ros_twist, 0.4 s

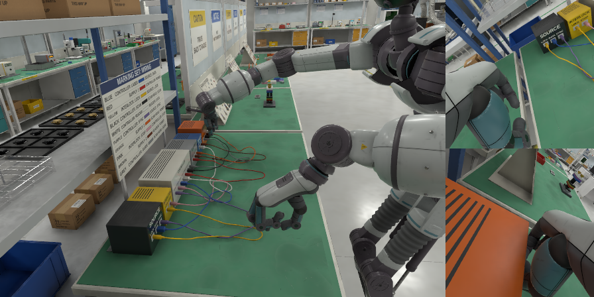R 813 -495 45, -1 -1 -100, -15 -99 1, 0, tips 20 51 133, 27 69 136, 9 55 82. L 485 497 188, 1 1 -100, -99 -17 -1, 10, tips 24 -37 133, 26 -80 135, 8 -54 93. Base. Camera 508 1110 675, 14 -90 -40, -99 -13 -5

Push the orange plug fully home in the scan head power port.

right_twist: {linear: {x: -0.019, y: -0.001, z: 0.000}, angular: {x: 0.00, y: 0.00, z: 0.00}}
right_gripper: {position: 0.000}
right_thumb: {thumb_x: 0.001, thumb_y: 0.010, thumb_z: -0.007}
right_index: {index_x: 0.000, index_y: -0.007, index_z: -0.007}
right_middle: {middle_x: 0.000, middle_y: 0.001, middle_z: -0.003}
left_twist: {linear: {x: 0.000, y: 0.000, z: 0.000}, angular: {x: 0.00, y: 0.00, z: 0.00}}
left_gripper: {position: 0.010}
left_thumb: {thumb_x: 0.000, thumb_y: 0.000, thumb_z: 0.000}
left_index: {index_x: 0.000, index_y: 0.000, index_z: 0.000}
left_middle: {middle_x: 0.000, middle_y: 0.000, middle_z: 0.000}
cmd_vel: {linear: {x: 0.000, y: 0.000}, angular: {z: 0.000}}
